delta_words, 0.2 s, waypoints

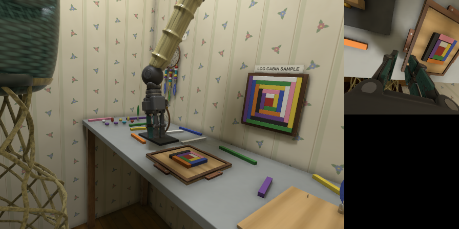R -47 215 712, 14 97 -18, 62 -23 -76, 29. Camera 289, 1 18 98, 100 -8 0

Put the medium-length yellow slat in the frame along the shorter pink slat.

R left 47 up 3 away 36 tipaway 2 cw 1 tipleft 2
